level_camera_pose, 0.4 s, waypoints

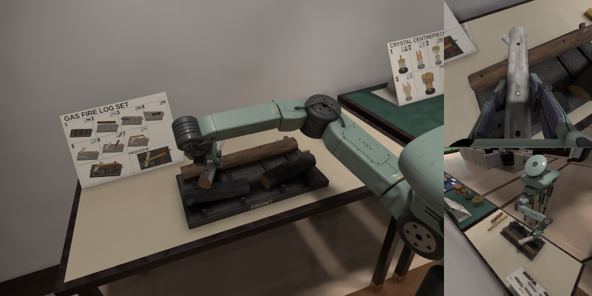R -106 560 748, 11 81 58, 98 0 -18, 40. Base. Camera 711, -7 57 82, 99 12 0
R473640437511581558598500482040 B500500500

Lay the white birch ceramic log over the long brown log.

R474644437511580558598500482028
